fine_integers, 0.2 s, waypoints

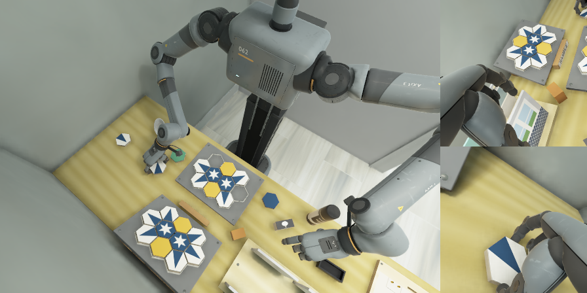R 511 -227 922, 0 -1 -100, 93 -36 0, 39, tips 16 10 119, 27 87 120, 6 44 66, -13 41 57. L 466 400 1168, 3 -5 -100, -77 64 -5, 53, tips 17 0 124, 28 -94 125, 6 -44 75, -13 -40 67. Base. Camera 649 210 1845, -39 -26 -89, -60 80 3
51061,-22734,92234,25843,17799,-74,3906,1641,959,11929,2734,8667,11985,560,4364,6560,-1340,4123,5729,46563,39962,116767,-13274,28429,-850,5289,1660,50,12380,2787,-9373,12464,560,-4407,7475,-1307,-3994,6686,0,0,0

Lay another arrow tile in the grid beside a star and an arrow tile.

50859,-22544,93422,25882,17744,-74,2402,1737,1555,11839,2615,7603,11898,560,4413,6455,-1332,4173,5675,46560,39959,116767,-13273,28429,-852,5230,1672,3,12357,2749,-9375,12450,560,-4421,7417,-1328,-4026,6637,1,0,-1
